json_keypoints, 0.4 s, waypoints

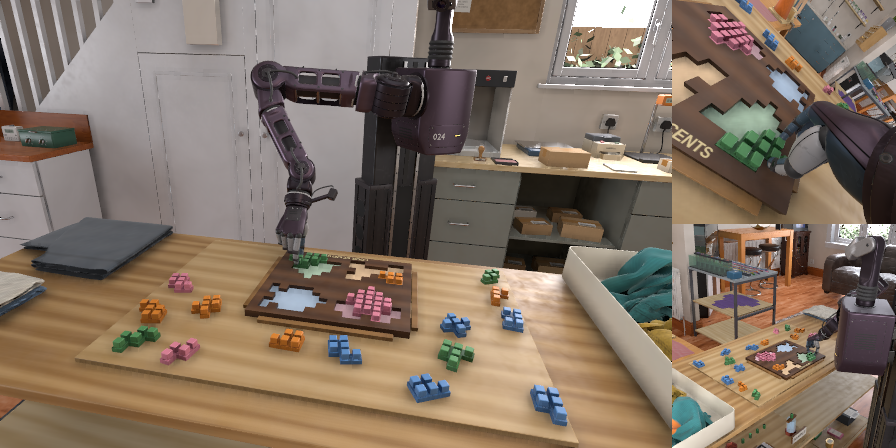R 202 -460 36, 1 2 -100, 82 -57 0, 17, tips 12 18 104, 13 56 105, 6 38 53, -9 36 47, -18 35 43. Base. Camera 992 -727 444, -85 39 -36, 41 91 3
{"arm": {"points": [200.7, -462.5, 156.1, 187.3, -449.7, 36.1, 217.7, -470.6, 36.2], "thumb": [11.8, 17.8, 104.0], "index": [12.7, 56.4, 105.2], "middle": [5.7, 38.1, 53.0], "ring": [-8.8, 35.6, 47.2], "little": [-18.2, 34.8, 42.8]}, "base": [0.0, 0.0, 0.000]}

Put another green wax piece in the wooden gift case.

{"arm": {"points": [200.2, -462.8, 155.5, 185.4, -449.1, 35.5, 218.4, -471.7, 35.5], "thumb": [12.0, 14.6, 103.9], "index": [12.7, 60.1, 105.3], "ring": [-9.0, 35.8, 47.0], "little": [-17.6, 34.1, 43.4]}}
